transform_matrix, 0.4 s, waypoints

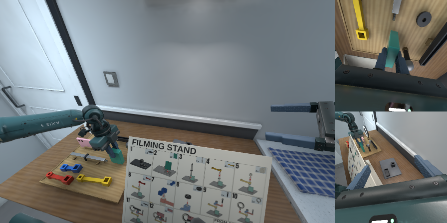R 417 -206 350, 47 80 -37, 88 -42 21, 110. L 392 332 98, 0 -17 -99, 100 -1 0, 22. Base. Camera 117 20 531, 83 19 -53, 22 -97 0
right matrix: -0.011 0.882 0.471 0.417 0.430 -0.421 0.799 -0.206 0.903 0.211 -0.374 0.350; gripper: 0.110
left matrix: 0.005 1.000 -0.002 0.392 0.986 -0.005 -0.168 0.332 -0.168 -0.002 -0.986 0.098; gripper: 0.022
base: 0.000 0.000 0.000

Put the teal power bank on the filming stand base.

right matrix: -0.011 0.882 0.471 0.417 0.429 -0.421 0.799 -0.207 0.903 0.211 -0.374 0.351
left matrix: 0.011 1.000 0.002 0.397 0.986 -0.010 -0.168 0.316 -0.168 0.004 -0.986 0.216; gripper: 0.000
